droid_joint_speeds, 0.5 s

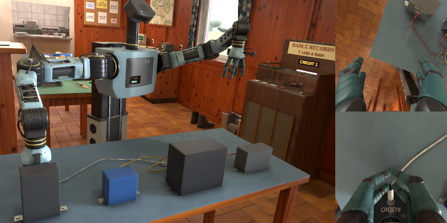R joints 93 106 -109 85 91 -75 -87, 283 -637 48, -1 1 -100, 40 92 0, 0, tips 19 -3 132, 19 7 133, -19 8 132, -19 -11 132. L joints 113 49 -83 83 -77 115 -52, 485 277 360, 0 0 -100, 0 -100 0, 112, tips 19 66 131, 19 -66 131, -19 -66 131, -19 66 131. Torso joints 725. Base. Camera 1074 -1050 571, -57 77 -29, 79 61 9

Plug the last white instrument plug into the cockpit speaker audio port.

[0.00, -0.09, -0.01, -0.11, 0.04, 0.02, -0.02, 1.00, 0.000, 0.000, 0.000, 0.000, 0.000, 0.000, 0.000, 0.000, 0.000, 0.000, 0.000, 0.000, 0.00, -0.01, 0.00, -0.01, 0.00, 0.00, 0.00, 0.00, 0.000, 0.000, 0.000, 0.000, 0.000, 0.000, 0.000, 0.000, 0.000, 0.000, 0.000, 0.000, 0.000, 0.000, 0.000, -0.002]
